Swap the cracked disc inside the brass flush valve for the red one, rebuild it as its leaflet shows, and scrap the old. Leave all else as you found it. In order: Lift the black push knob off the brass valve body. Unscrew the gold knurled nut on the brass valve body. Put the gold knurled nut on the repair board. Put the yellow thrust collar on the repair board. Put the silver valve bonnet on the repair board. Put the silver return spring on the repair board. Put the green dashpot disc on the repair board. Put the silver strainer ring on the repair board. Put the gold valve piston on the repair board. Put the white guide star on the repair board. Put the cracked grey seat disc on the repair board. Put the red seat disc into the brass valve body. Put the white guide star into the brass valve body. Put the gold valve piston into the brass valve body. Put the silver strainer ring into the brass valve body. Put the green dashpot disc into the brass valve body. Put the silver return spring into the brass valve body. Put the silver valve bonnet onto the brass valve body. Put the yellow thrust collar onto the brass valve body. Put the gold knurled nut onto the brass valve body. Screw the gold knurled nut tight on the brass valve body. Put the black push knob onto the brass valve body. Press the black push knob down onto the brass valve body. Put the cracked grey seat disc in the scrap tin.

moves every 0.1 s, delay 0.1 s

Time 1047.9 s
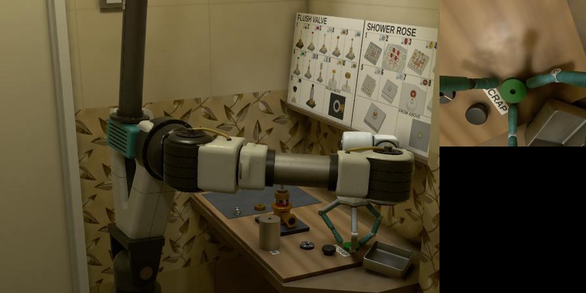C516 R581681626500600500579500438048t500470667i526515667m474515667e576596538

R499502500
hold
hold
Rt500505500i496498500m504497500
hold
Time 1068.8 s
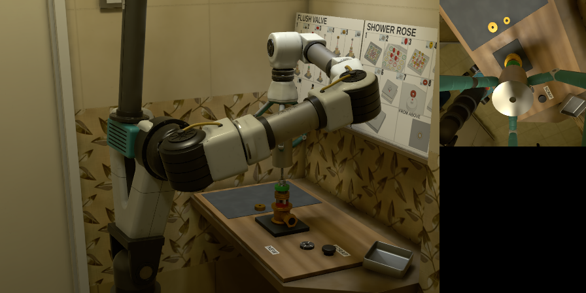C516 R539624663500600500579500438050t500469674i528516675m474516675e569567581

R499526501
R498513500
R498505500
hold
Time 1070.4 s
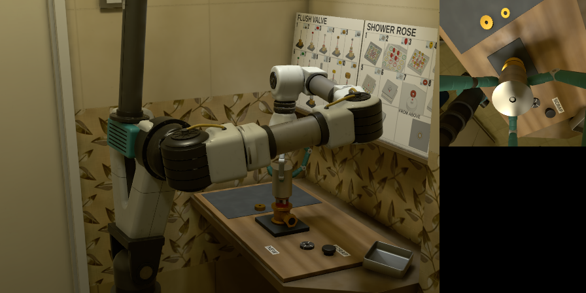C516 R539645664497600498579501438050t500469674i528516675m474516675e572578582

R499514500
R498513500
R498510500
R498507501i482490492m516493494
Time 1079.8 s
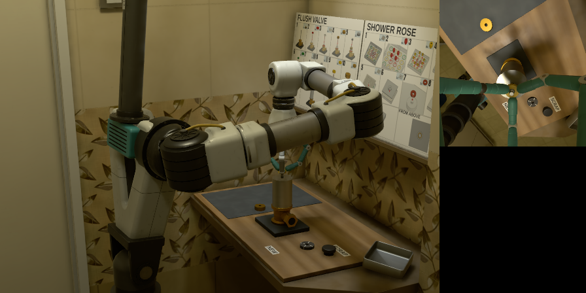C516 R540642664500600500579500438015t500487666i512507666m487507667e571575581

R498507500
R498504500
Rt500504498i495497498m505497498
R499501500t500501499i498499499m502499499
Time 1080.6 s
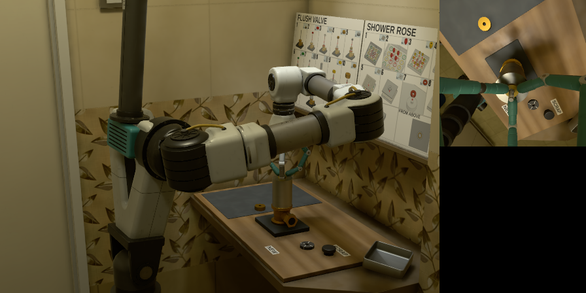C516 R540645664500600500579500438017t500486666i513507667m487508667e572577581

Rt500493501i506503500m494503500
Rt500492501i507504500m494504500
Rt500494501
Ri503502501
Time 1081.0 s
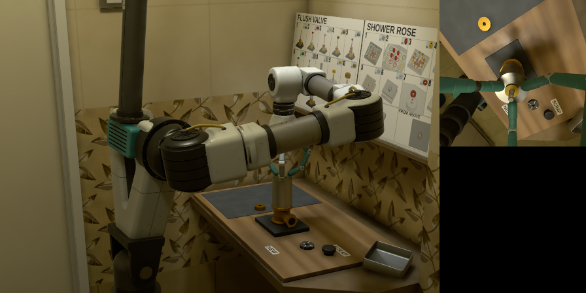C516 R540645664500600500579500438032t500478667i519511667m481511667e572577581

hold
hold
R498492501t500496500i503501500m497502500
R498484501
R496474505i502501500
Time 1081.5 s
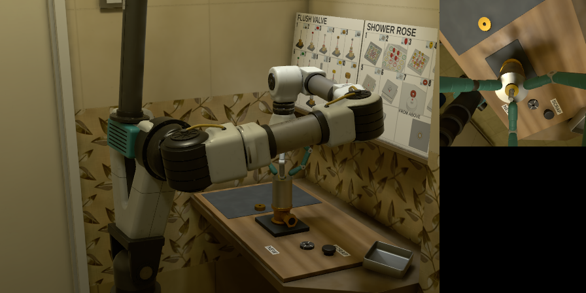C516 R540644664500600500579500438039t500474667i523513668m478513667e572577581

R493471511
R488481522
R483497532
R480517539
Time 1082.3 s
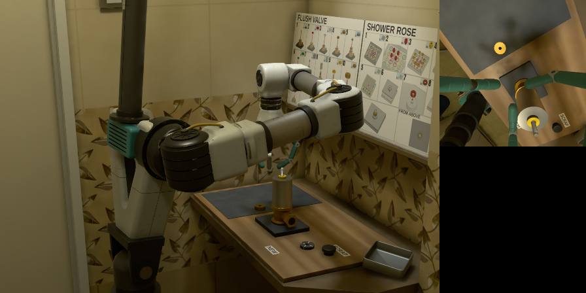C516 R532647682500600499579500438042t500472667i524513668m477514667e565577598

R484554533
R485554528
R488551522e486525520
R491542515
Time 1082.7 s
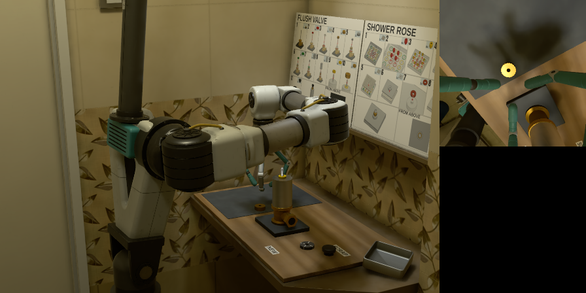C516 R527665693500600499579500438042t500472667i524513668m477514667e559587609

R494531509
R497517504
hold
hold
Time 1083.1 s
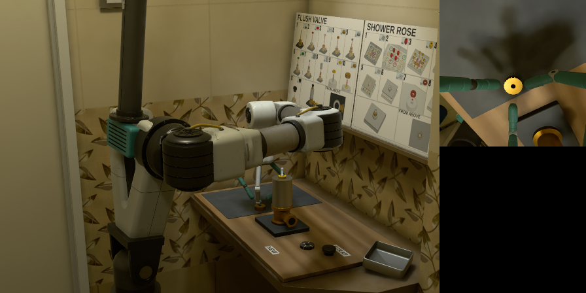C516 R526675696500600499579500438042t500472667i524513668m477514667e556592613

R499500500
hold
hold
R499504500
R499509500
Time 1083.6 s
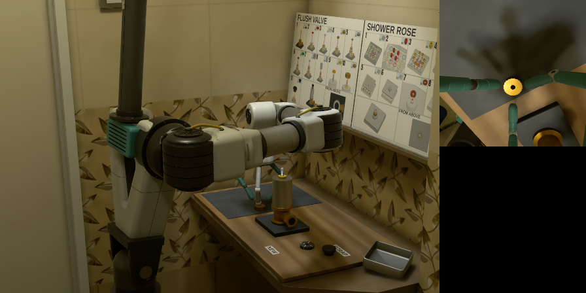C516 R526676696500600500579500438042t500472667i524513668m477514667e557592613

R499513500
R499513500
R498510500
R498507500
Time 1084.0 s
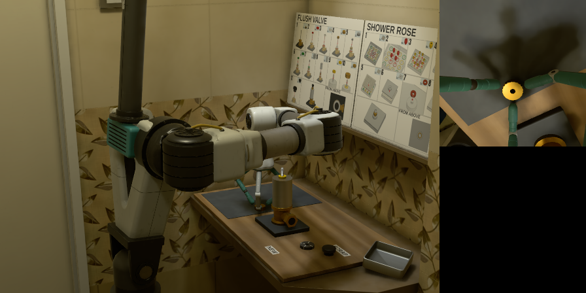C516 R526680696500600500579500438042t500472667i524513668m477514667e556594613

hold
R499502501
hold
Rt500504500i496498500m504497500
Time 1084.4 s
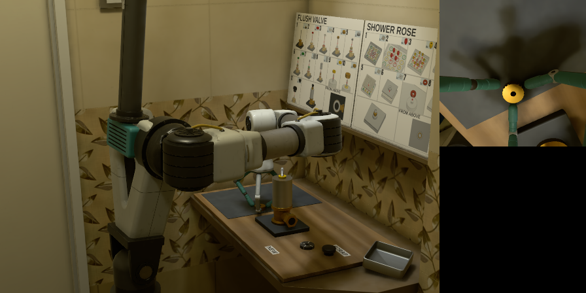C516 R526681696500600500579500438042t500472667i524513668m477514667e556595613

hold
R499499500t500504500i496498500m504497500
Rt500504500i496498500m504498500
Rt500504500i496498500m504498500
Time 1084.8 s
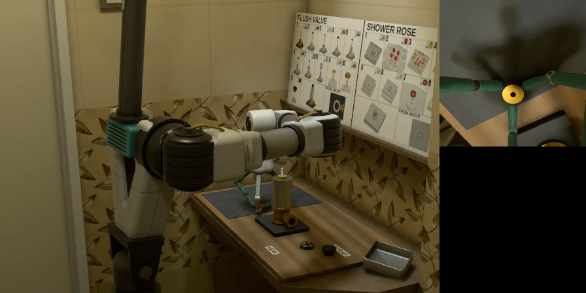C516 R526681696500600500579500438033t500477667i519511667m481511667e556596613

Rt500504500i496497500m499500500
Rt500501501i500500499m499501500
Rt500502499i497498498m503498498
Rt500504497i494497496m507496497
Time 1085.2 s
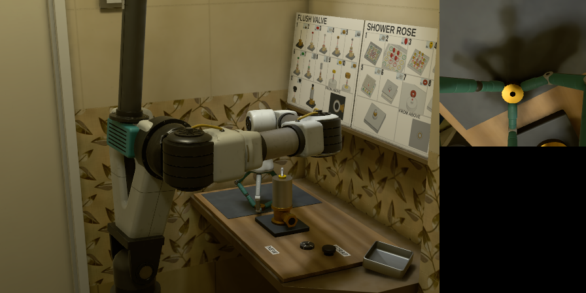C516 R526681696500600500579500438029t500480668i518510668m481511667e556596613

Rt500502498i496498498m505498498
R499495500t500502499m504498499
R499488500t500503498i495497498m505498498
R500476498
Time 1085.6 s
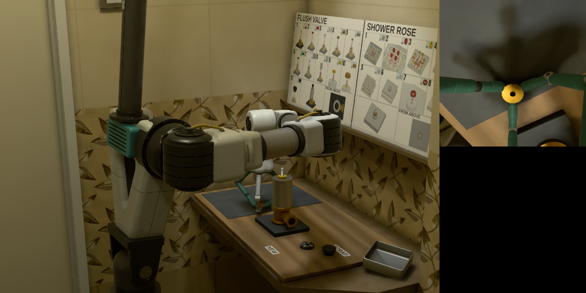C516 R526681696500600500579500438027t500480667i517510667m483510667e556596613

R501463495t500504498m505497498
R503451489
R506444483t500504498i494496497m506496497
R509441476t500505498i493495497m507496497
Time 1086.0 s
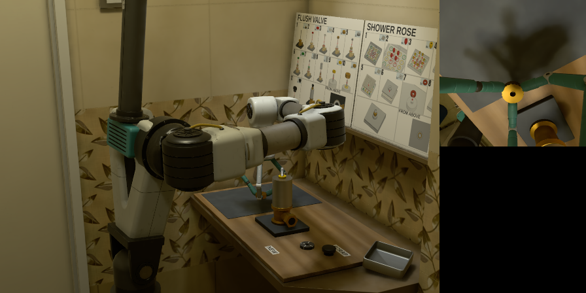C516 R527669694500600500579500438027t500481666i517510667m483510667e558590611

R512442471
R515445466
R516448462m507497497
R518452459
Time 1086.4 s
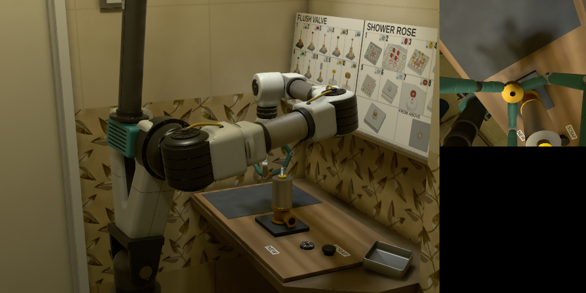C516 R531652686500600501579500438026t500481666i517509667m483509667e563580602

R518455458
R518463459
R516474463
R511488472
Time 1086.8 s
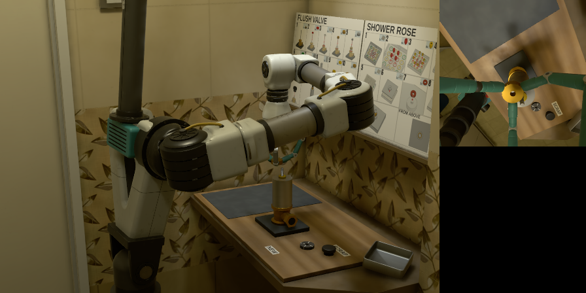C516 R537636670500600501579500438026t500481666i517509667m483510667e568573589

R506501483
R502507493
hold
hold
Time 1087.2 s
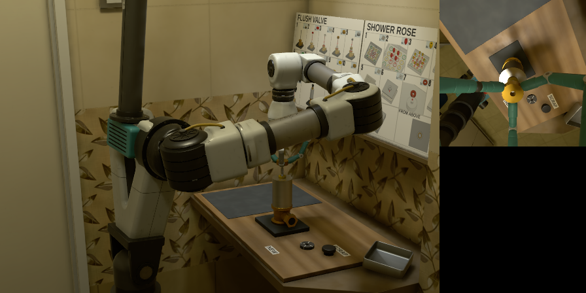C516 R540636664500600500579500438026t500481666i517509667m483510667e571572581

hold
R498499500
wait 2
R498500500
R499502499
R499505499
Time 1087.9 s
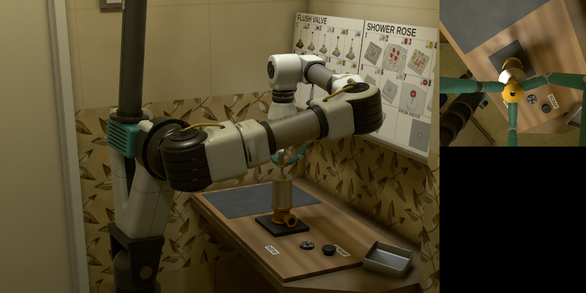C516 R540637664500600500579500438026t500481666i517509667m483510667e571573581

R499507499
R499509500i492496496m506496497
R499511500
R499512500
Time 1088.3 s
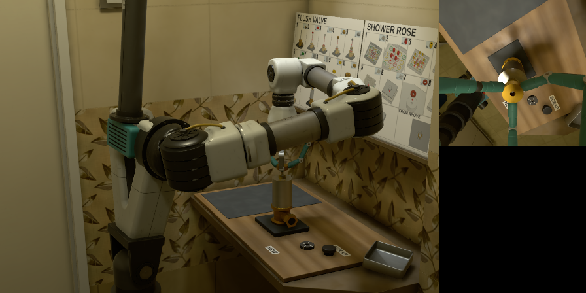C516 R540639664500600500579500438026t500481666i517509667m483509667e571574581

R498511500
R498508500
hold
hold
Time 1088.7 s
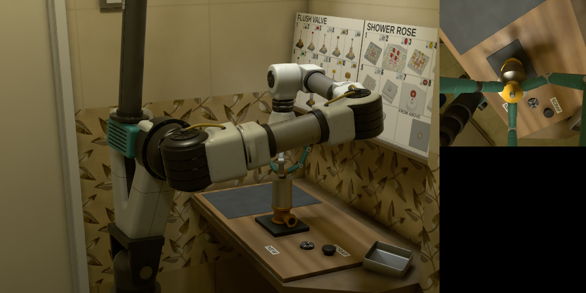C516 R540643664500600500579500438026t500480666i517509667m483509667e572576581

R499501500500522500500
R499501500500544500500i492495496m507496497e500496498
R499500500500561500500t500506498i491496496
R499500500500567500500
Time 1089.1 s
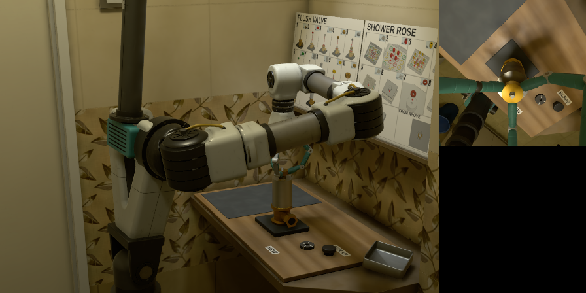C516 R540643664500600500558500419026t500480666i517509667m483509666e571576581

R499500500500569500500
R499500500500569500500e499492498
R499500500500570500500
R499500500500570500500
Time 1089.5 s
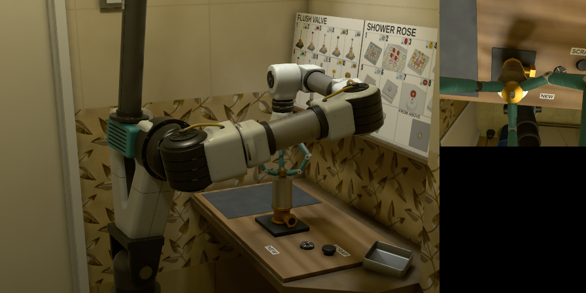C516 R540643664500600500495500400026t500480667i517509667m483509666e571573581

R500500500500570500500
R500500499499569500500
R500501499499569500500e498491499
R499501499500569500500
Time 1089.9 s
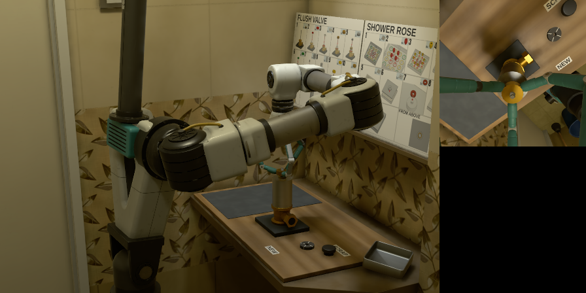C516 R540643664500600500419500441026t500481667i516509667m483509667e570570581

R499500499500570500500
R499500499500570500500
R499500499500570500500
R499500499500569500500e497487498
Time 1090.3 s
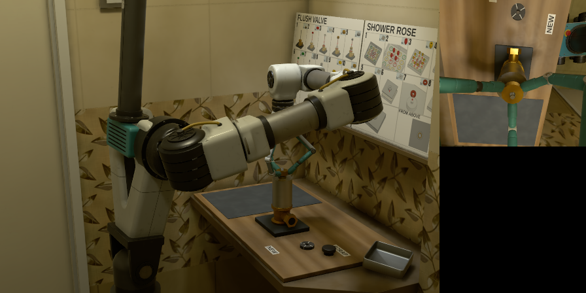C516 R540643664500600500401500516026t500481666i516509667m483509667e570566580

R499500499500569500500
R499500499500566500500
R499501499500548500500
hold
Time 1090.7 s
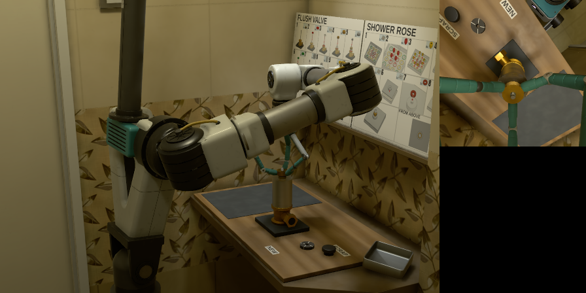C516 R540643664500600500440500580026t500481666i517510667m483510667e568562580

hold
R499500499500503500500
hold
hold
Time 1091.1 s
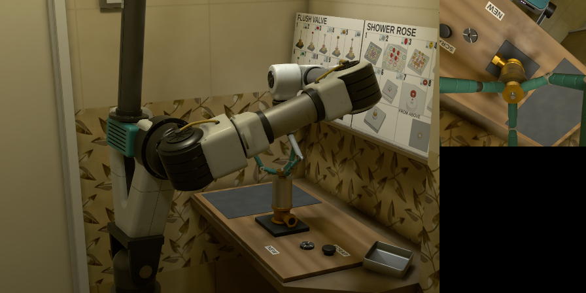C516 R540643664500600500452500588026t500481666i517510667m483510667e568561580

Rt500503498i496497498m504498498
Rt500499500i499500500m501500500
Ri501500500m499500500
Rt500498500i501501500m499500500
Rt500498500i502501500m498501500
Rt500497500i502501500m498501500
Rm498501500
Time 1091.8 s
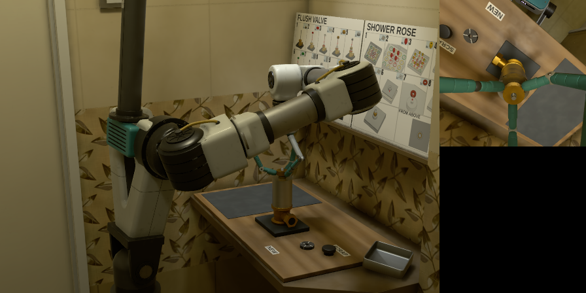C516 R540643664500600500452500588031t500479666i519511667m480511667e568561580

hold
R498499501500488500500t500499501i501500500
R498499501500466500500t500499501
R498499501500445500500
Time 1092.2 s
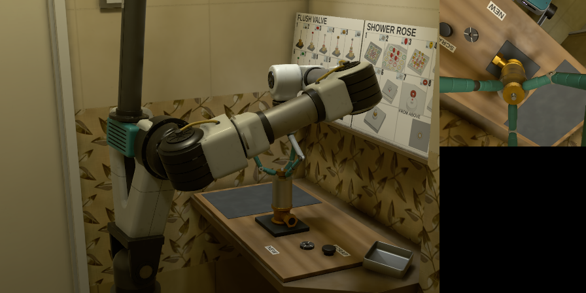C516 R540643664500600500447500585035t500477667i520512667m479512667e568561580

R499499500500433500500
R499499500500429500500
R499499500500428500500
R498499501500428500500e503510500
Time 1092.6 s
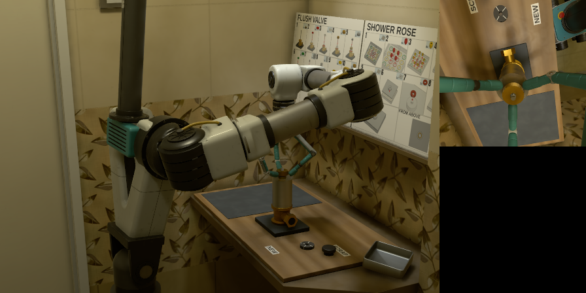C516 R540643664499600500407499536035t500476667i521512667m479512667e569565580

R498499501500428499500
R498499501500428499500
R498499500500428500500
R498499500500427500500
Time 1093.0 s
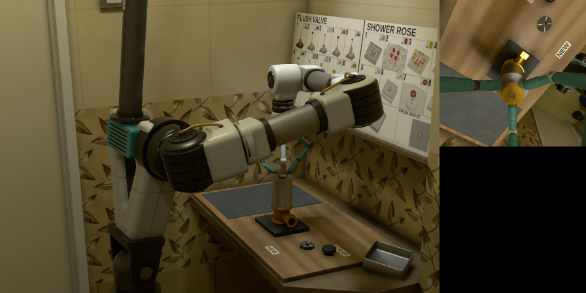C516 R540643664500600500415500447035t500476667i521512667m479512667e570568581

R499499500500427500500
R499499501501427500500
R499499500500428500500e502508499
R499498501500428500500
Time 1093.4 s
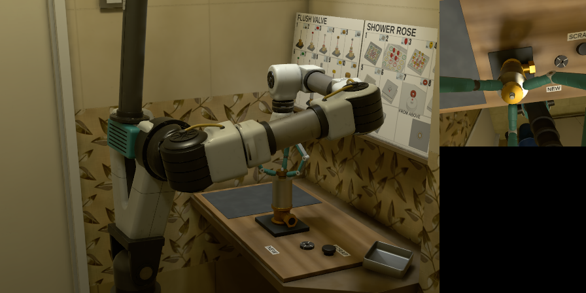C516 R540643664500600500482500402035t500476667i521512667m479512667e571573581

R499499500500428500500
R498499500500428500500
R499499500500428500500
R499499500500427500500
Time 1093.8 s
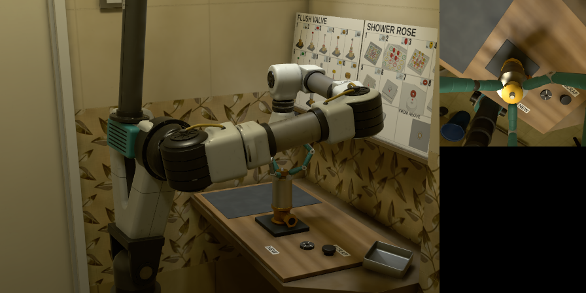C516 R540643664500600500560500420035t500476667i521512667m479512667e571575581

R498499501500427500500
R498498501500427500500e501507500
R498499501500428500500
R499499500500428500500
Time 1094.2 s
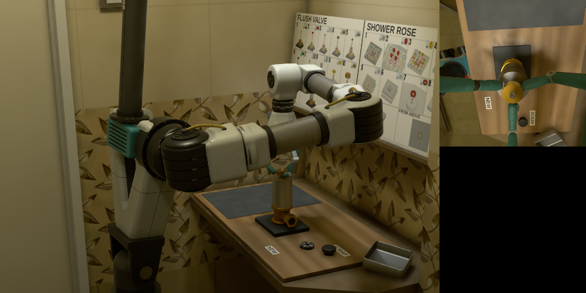C516 R540643664500600500600500491035t500476667i521512667m479512667e572578582

R499499500500428500500
R499499500500427500500
R498498500500427500500e501504499
R498499501500427500500
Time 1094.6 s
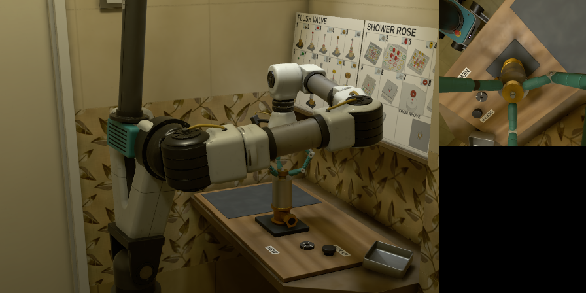C516 R540643664500600500574500567035t500476667i521512667m479512667e572580582

R498499501500428500500
R499499501500440500500
R499499500500462500500
hold
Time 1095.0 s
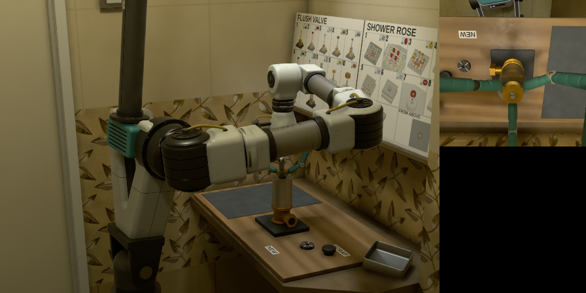C516 R540643664500600500507500600035t500476667i521512667m479512667e572581582

hold
Rt500505500i496498500m504498500
hold
Rt500505500i496498500m504498500
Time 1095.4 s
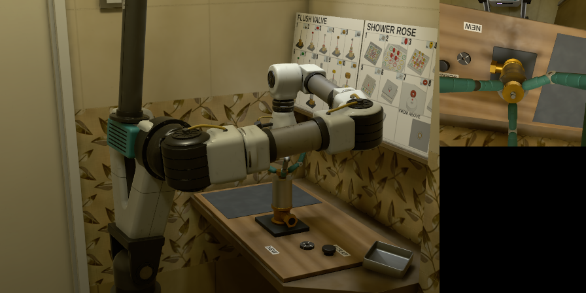C516 R540643664500600500498500600031t500479667i519511667m481511667e572582582

Rt500499500i501500500m504498500
Rt500502499i498499499m502499499
Rt500505497i494497497m504497497
Rt500506497i492496496m505497497
Ri493496497
R499499501500513500500
R499499501500535500500
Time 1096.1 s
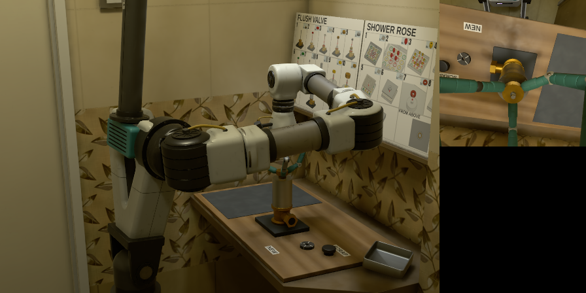C516 R540643664500600500498500600027t500481667i518510667m483510667e572582582

R499499500500555500500
R499499500500567500500e500494498
R499499500500571500500
R499499500500573500500
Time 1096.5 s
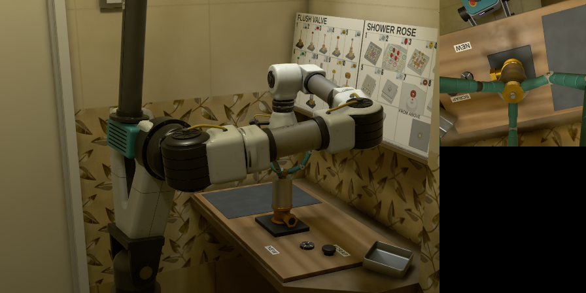C516 R540643664500600500546500589027t500481667i518510667m484510667e572581582

R499499501500573500500t500506497i492496496m506496497
R499499501500573500500t500507497i491496496m506495496
R499499501500573500500m507495496
R499499500500573500500e499493499
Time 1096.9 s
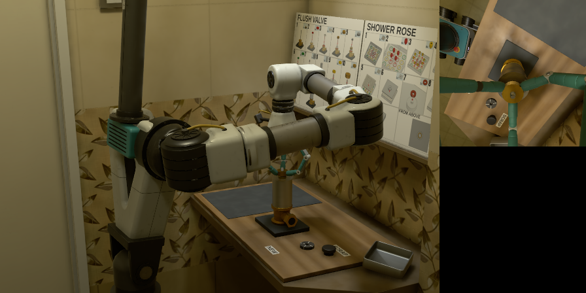C516 R540643664500600500597500526026t500481667i518510667m483510667e572579582

R499499500500573500500
R499499500500574500500
R499499500500574500500
R499499500500574500500e499491498
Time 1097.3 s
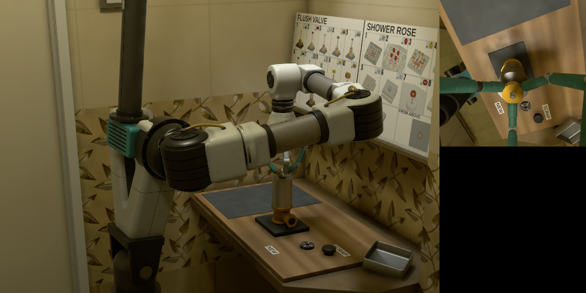C516 R540643664500600500584500445026t500481667i517510667m483509667e571576581

R499499500500573500500
R499499500500573500500
R499498500500573500500
R499499500500573500500
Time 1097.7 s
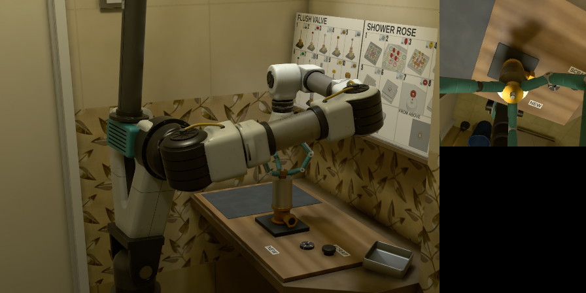C516 R540643664500600500515500401026t500481667i517510667m483509667e571573581

R499499500500573500500
R499499500500573500500e498490499
R499499500500573500500
R499499500500573500500
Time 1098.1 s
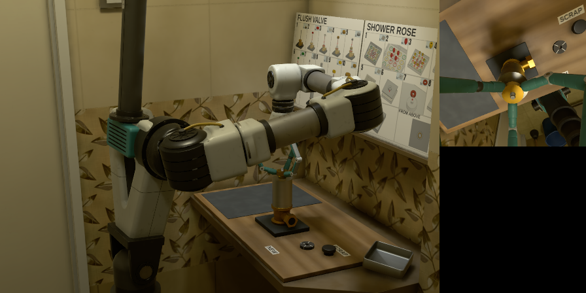C516 R540643664500600500437500423026t500481667i517510667m483510667e571571581

R498499500500574500500
R499499500500574500500
R498499500500573500500
R498499500500573500500e497487498
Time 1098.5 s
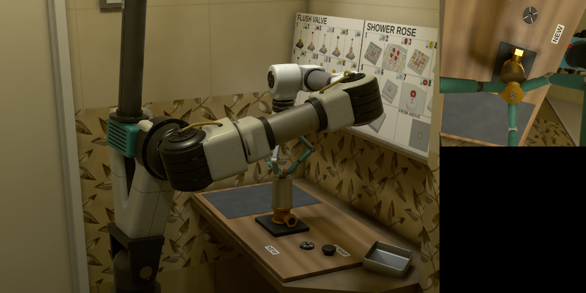C516 R540643664500600500400500496026t500482667i517510667m483510667e570567580

R499499501500573500500
R499499501500573500500
R499498501500561500500
R499498501500539500500
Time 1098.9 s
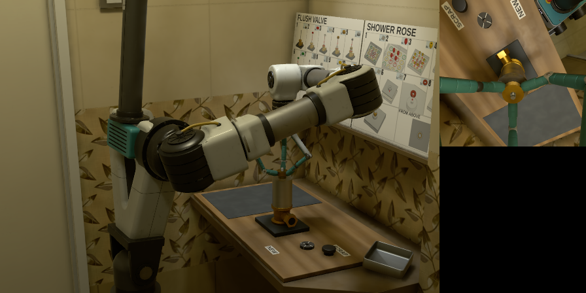C516 R540643664500600500423500563026t500482667i517510667m483510667e568563580

hold
Rt500505497i493496496
Rt500506497i492495496
hold
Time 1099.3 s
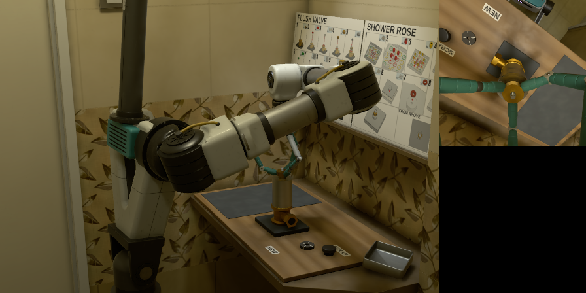C516 R540643664500600500457500590026t500481667i518510667m483510667e568561580

Rt500504498i494497497m505497497
Rt500501499i498499499m502499499
Rt500499500i500501500m499500500
Rt500499500i501501500m499501500
R498499500t500498500i501501500m498501500
Rt500498500i502501500m498501500
Rt500498500i502501500m497501500
Rt500498500i501501500m498501500
R499499500500496500500
R499499500500477500500t500499500
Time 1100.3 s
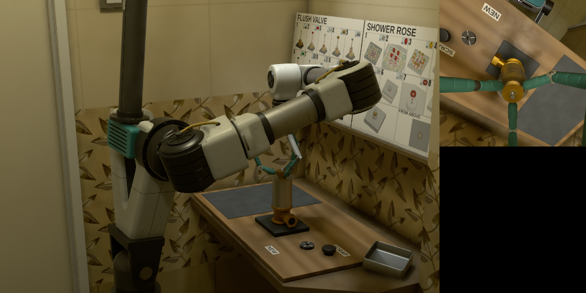C516 R540643664500600500457500590034t500477667i521512668m480512667e568561580

R499499500500454500500m499500500
R499499500500437500500
R498499500500430500500
R498500500500428500500e503512502
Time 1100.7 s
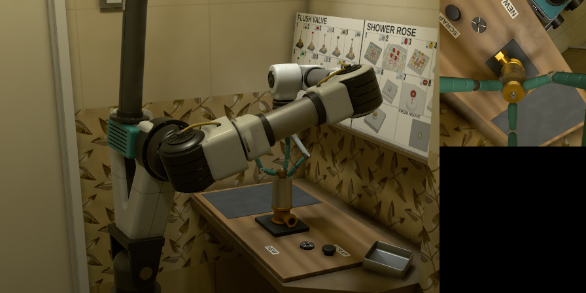C516 R540643664500600500432500573036t500476667i521512668m479512667e569563580

R498499501500427499500
R498499500500427499500
R498499500500427499500
R499500500500427500500
